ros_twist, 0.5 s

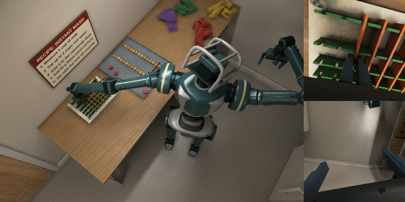R 313 -365 1161, 0 0 -100, 0 100 0, 110. L -106 771 851, 0 -1 -100, 93 -38 0, 7. Base. Camera -610 72 2379, 38 14 -91, 27 -96 -3

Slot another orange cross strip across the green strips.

right_twist: {linear: {x: 0.000, y: 0.000, z: 0.000}, angular: {x: 0.00, y: 0.00, z: 0.00}}
right_gripper: {position: 0.110}
left_twist: {linear: {x: 0.000, y: 0.000, z: 0.025}, angular: {x: 0.00, y: 0.00, z: 0.00}}
left_gripper: {position: 0.014}
cmd_vel: {linear: {x: 0.000, y: 0.000}, angular: {z: 0.000}}
